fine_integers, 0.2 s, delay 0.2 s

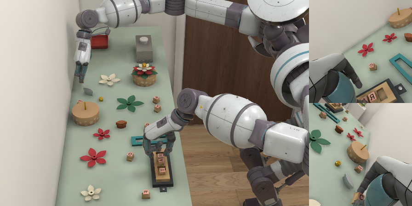R 942 -188 866, 18 -2 -98, 13 99 0, 5, tips 21 38 153, 24 74 155, 9 53 88. L 637 330 875, -4 2 -100, -100 -6 4, 18, tips 21 -32 153, 23 -85 155, 9 -55 92. Base. Camera 732 1426 1920, -6 -80 -60, -100 7 1
94169,-18848,86631,1989,29548,-117,521,2138,3835,15275,2391,7444,15479,880,5347,8831,63730,33040,87478,22817,-21416,-635,1776,2134,-3156,15319,2252,-8486,15484,885,-5457,9226,0,0,0

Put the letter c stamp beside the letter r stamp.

89212,-11251,90554,-2033,29585,191,0,2213,4406,15108,2475,6811,15304,882,5385,8268,67139,42873,87284,22250,-22130,-164,1711,2131,-3174,15318,2224,-8505,15478,881,-5484,9243,-6,-5,4
